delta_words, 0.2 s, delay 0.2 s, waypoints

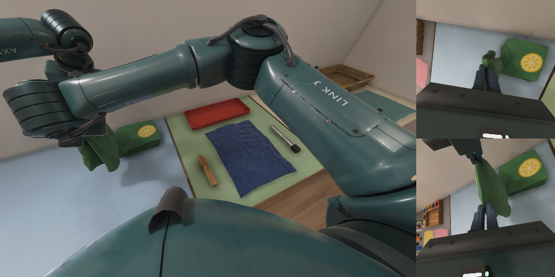R -329 254 253, -56 67 48, 82 40 41, 7. L -390 252 376, -48 87 10, 82 40 41, 7. Base. Head -12 48. Camera 508, 0 74 67, 100 0 0

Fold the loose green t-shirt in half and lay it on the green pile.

R left 40 away 30 tipnear 1 tipleft 2 close 1 L left 30 away 30 tipaway 0 close 1 B500500500 E498499
